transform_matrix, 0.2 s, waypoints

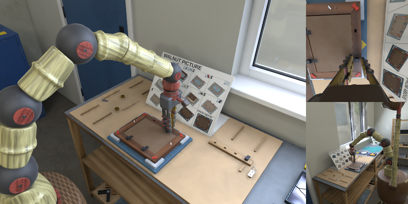R 649 -117 852, 0 0 -100, 100 -2 0, 26. Camera -37 -628 1597, 61 54 -58, 66 -75 -2
matrix: 0.021 1.000 -0.001 0.649 1.000 -0.021 -0.001 -0.117 -0.001 -0.001 -1.000 0.852; gripper: 0.026

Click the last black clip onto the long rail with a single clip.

matrix: 0.021 1.000 0.001 0.649 1.000 -0.021 0.000 -0.118 0.000 0.001 -1.000 0.853
